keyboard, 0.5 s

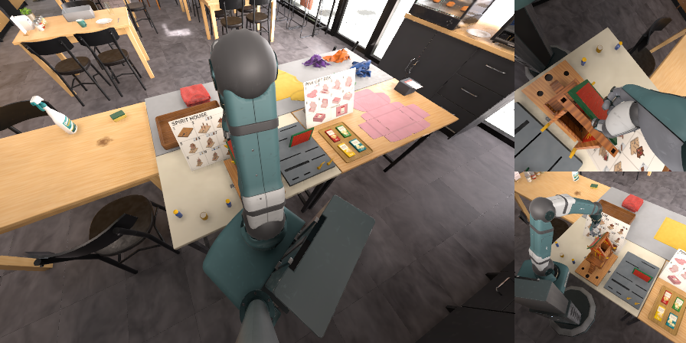R -70 559 565, 52 80 30, -70 60 -39, 11, tips 17 48 121, 23 73 97, 5 75 102. Base. Head -51 58. Camera 864, 0 85 53, 100 0 0

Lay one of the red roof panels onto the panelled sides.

> d1 r10 z2 thumb -1 -3 2
